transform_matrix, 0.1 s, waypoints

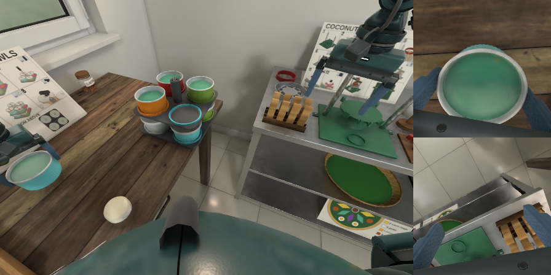R 420 -360 247, 0 0 -100, 70 71 0, 110. L 417 448 81, 0 0 -100, -69 72 0, 104. Base. Camera 108 -8 490, 67 -7 -74, -11 -99 0
right matrix: -0.710 0.704 -0.003 0.420 0.704 0.710 0.003 -0.360 0.004 0.000 -1.000 0.247; gripper: 0.110
left matrix: -0.725 -0.689 0.003 0.417 -0.689 0.725 -0.003 0.448 0.000 -0.004 -1.000 0.081; gripper: 0.104
base: 0.000 0.000 0.000

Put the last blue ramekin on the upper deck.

right matrix: -0.710 0.704 -0.006 0.419 0.704 0.710 0.003 -0.361 0.006 -0.002 -1.000 0.247
left matrix: -0.764 -0.645 0.001 0.441 -0.645 0.764 -0.004 0.326 0.002 -0.003 -1.000 0.115; gripper: 0.094
base: -0.001 0.001 -0.001
